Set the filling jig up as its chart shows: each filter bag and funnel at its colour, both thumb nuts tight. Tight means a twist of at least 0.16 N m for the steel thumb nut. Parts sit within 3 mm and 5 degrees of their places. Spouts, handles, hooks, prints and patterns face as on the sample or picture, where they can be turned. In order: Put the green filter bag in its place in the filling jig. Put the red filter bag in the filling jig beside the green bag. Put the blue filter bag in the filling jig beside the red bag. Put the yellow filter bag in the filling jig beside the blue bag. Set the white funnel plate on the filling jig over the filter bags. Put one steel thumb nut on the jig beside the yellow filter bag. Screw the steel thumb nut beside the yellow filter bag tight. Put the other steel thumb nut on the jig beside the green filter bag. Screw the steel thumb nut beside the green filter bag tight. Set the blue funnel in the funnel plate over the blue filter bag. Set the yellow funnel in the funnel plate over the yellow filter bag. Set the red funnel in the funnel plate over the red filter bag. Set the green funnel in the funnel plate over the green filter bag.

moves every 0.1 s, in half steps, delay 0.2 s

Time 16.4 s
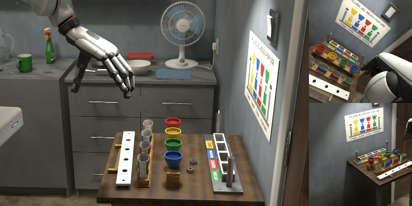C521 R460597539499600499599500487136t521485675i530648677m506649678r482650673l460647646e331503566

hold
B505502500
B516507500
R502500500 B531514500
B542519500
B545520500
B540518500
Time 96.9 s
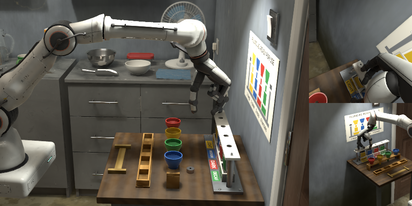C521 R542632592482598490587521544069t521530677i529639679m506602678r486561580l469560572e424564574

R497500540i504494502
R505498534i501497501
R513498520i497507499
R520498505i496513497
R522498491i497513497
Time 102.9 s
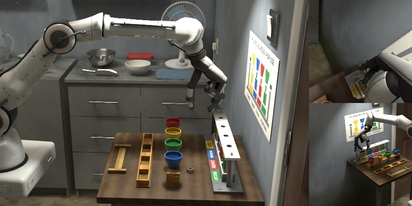C521 R544632600481598489586522545076t522530677i538652676m506602678r486561580l469560572e425565577

R521498481i493497501
R515496474i496496501
R509498470
R501498466i497495502
R489498466i496493502
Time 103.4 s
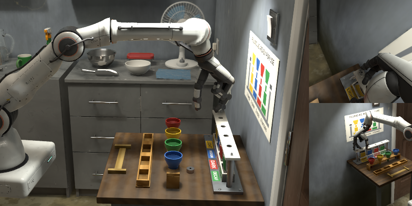C521 R548633596481598490586522546076t522530677i531652676m506602678r486561580l469560572e431570576

R479496473
R472498487i500493502
R470498499i503493503
R474498513i506493503
R481498525i508492503
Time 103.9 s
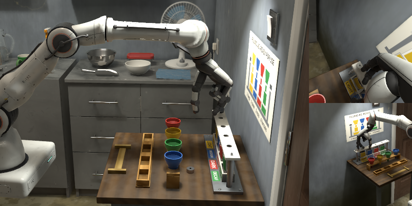C521 R543632591482598490587521545071t522530677i527643678m506602678r486561580l469560572e426565574

R489498536i509499500
R495498534i505511496
R497498518i498513496
Ri495511497
R498498498i495507498
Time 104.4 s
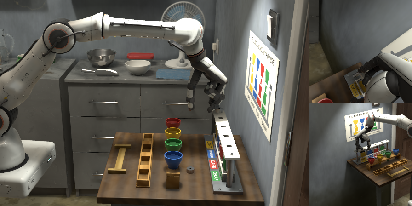C521 R542632598481598489587522545072t522530677i534644679m506602678r486561580l469560572e424563576

Ri494507497
R502498500i493510496
R506496510i492510495
R514496514i492509496
R524496505i495508496
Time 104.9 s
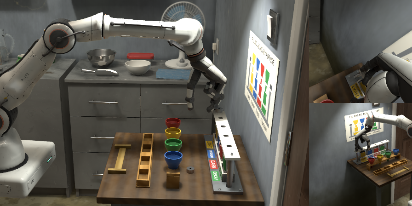C521 R542633599481598490586522546073t522530677i528648677m506602678r486561580l469560572e425564577

R526498491i500507497
R523498479i505506498
R517498471i510507498
R511498466i510505498
R499498468i505498501
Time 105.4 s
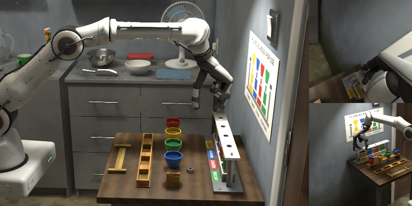C521 R548633596481598489586522546077t522530677i533655675m506602678r486561580l469560572e431570577

R489496470i497494502
R479496475i490488504
R472498485i490484505
R470498497i491486504
R474498511i498488503
